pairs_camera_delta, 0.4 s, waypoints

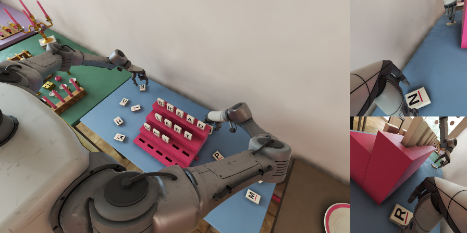R 205 65 930, 0 55 84, -91 -35 23, 36, tips 13 15 134, 16 86 136, 7 47 80, -11 43 71. L -243 -237 1136, 7 74 67, -98 18 -10, 35, tips 13 -15 134, 16 -87 136, 7 -47 80, -11 -44 71. Base. Camera 852, -2 -55 -83

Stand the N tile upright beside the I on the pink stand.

R: position x=+0 y=+0 z=+0 rotation rx=+0.1 ry=-0.1 rz=+0.0 grip=+1 thumb thumb_x=+0 thumb_y=+0 thumb_z=+0 index index_x=+0 index_y=+0 index_z=+0 middle middle_x=+0 middle_y=+0 middle_z=-1 ring ring_x=+0 ring_y=+0 ring_z=+0 | L: position x=+1 y=+1 z=+0 rotation rx=+0.2 ry=+0.0 rz=+0.1 grip=+1 thumb thumb_x=+0 thumb_y=+0 thumb_z=+0 index index_x=+0 index_y=+0 index_z=+0 middle middle_x=+0 middle_y=+1 middle_z=+0 ring ring_x=+0 ring_y=+0 ring_z=+0 | base forward=+0 left=+0 turn_left=+0.0
